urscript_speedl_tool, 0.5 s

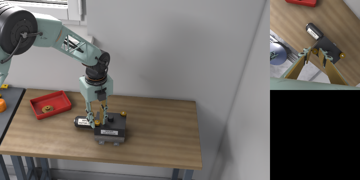R -116 1113 1074, 0 100 0, 86 0 51, 36. Camera 1237, 3 65 76, 100 -5 0

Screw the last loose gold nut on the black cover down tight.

speedl(in_tool([0.000, 0.000, 0.000, -0.01, 0.00, -1.52]), a=5)
rq_move(203)
